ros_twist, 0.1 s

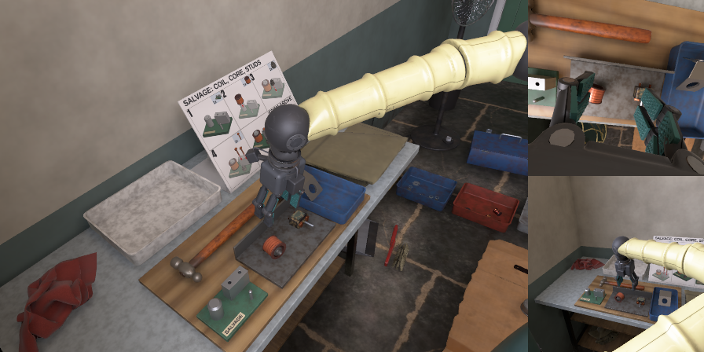R 671 68 136, 19 7 -98, 33 -94 0, 72. Camera 100 297 718, 74 -26 -62, -39 -92 -8

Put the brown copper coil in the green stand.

twist: {linear: {x: -0.084, y: 0.081, z: 0.003}, angular: {x: -0.01, y: 0.00, z: -0.11}}
gripper: {position: 0.072}
